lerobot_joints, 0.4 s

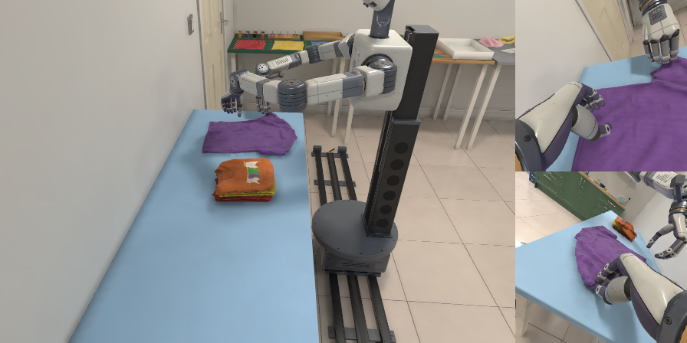R joints 55 55 -69 84 124 -70 -80, 488 -218 30, -12 24 -96, -7 97 24, 0, tips 15 43 122, 20 57 125, 4 54 124, -12 52 121, -27 53 109. L joints 85 24 -93 78 93 -47 -2, 625 -5 117, -7 -5 -100, -57 82 0, 36, tips 15 -21 124, 21 -73 125, 4 -72 125, -12 -73 122, -28 -75 109. Torso joints 653. Base. Camera 428 1546 816, 5 -83 -55, -100 -7 1
{"right_j1.pos": 54.6, "right_j2.pos": 54.8, "right_j3.pos": -69.1, "right_j4.pos": 84.2, "right_j5.pos": 123.9, "right_j6.pos": -69.7, "right_j7.pos": -80.3, "right_grip.pos": 0, "right_thumb_x.pos": 15.4, "right_thumb_y.pos": 43.4, "right_thumb_z.pos": 122.2, "right_index_x.pos": 20.3, "right_index_y.pos": 57.3, "right_index_z.pos": 125.1, "right_middle_x.pos": 4.3, "right_middle_y.pos": 53.7, "right_middle_z.pos": 123.8, "right_ring_x.pos": -12.3, "right_ring_y.pos": 51.8, "right_ring_z.pos": 121.1, "right_little_x.pos": -27.3, "right_little_y.pos": 53.2, "right_little_z.pos": 109.3, "left_j1.pos": 84.7, "left_j2.pos": 23.9, "left_j3.pos": -92.6, "left_j4.pos": 77.5, "left_j5.pos": 92.7, "left_j6.pos": -47.4, "left_j7.pos": -2.2, "left_grip.pos": 38, "left_thumb_x.pos": 15.1, "left_thumb_y.pos": -21.3, "left_thumb_z.pos": 124.2, "left_index_x.pos": 21.1, "left_index_y.pos": -72.6, "left_index_z.pos": 125.4, "left_middle_x.pos": 4.3, "left_middle_y.pos": -72.1, "left_middle_z.pos": 125.1, "left_ring_x.pos": -12.1, "left_ring_y.pos": -73.4, "left_ring_z.pos": 121.9, "left_little_x.pos": -27.7, "left_little_y.pos": -75.0, "left_little_z.pos": 109.1, "t1.pos": 652.7, "forward.pos": 0.0, "left.pos": 0.0, "turn_left.pos": 0.0}

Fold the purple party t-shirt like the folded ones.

{"right_j1.pos": 54.8, "right_j2.pos": 54.2, "right_j3.pos": -69.3, "right_j4.pos": 84.0, "right_j5.pos": 123.7, "right_j6.pos": -70.0, "right_j7.pos": -80.2, "right_grip.pos": 0, "right_thumb_x.pos": 16.0, "right_thumb_y.pos": 51.2, "right_thumb_z.pos": 119.3, "right_index_x.pos": 20.0, "right_index_y.pos": 49.2, "right_index_z.pos": 122.1, "right_middle_x.pos": 4.4, "right_middle_y.pos": 53.2, "right_middle_z.pos": 123.1, "right_ring_x.pos": -12.3, "right_ring_y.pos": 52.1, "right_ring_z.pos": 121.1, "right_little_x.pos": -27.1, "right_little_y.pos": 54.0, "right_little_z.pos": 109.3, "left_j1.pos": 86.0, "left_j2.pos": 24.5, "left_j3.pos": -94.5, "left_j4.pos": 78.1, "left_j5.pos": 93.6, "left_j6.pos": -46.2, "left_j7.pos": -1.5, "left_grip.pos": 38, "left_thumb_x.pos": 15.2, "left_thumb_y.pos": -21.1, "left_thumb_z.pos": 124.3, "left_index_x.pos": 21.1, "left_index_y.pos": -73.0, "left_index_z.pos": 125.3, "left_middle_x.pos": 4.2, "left_middle_y.pos": -72.7, "left_middle_z.pos": 125.2, "left_ring_x.pos": -12.2, "left_ring_y.pos": -73.6, "left_ring_z.pos": 121.9, "left_little_x.pos": -27.6, "left_little_y.pos": -75.0, "left_little_z.pos": 109.1, "t1.pos": 652.2, "forward.pos": 0.0, "left.pos": 1.1, "turn_left.pos": -0.2}
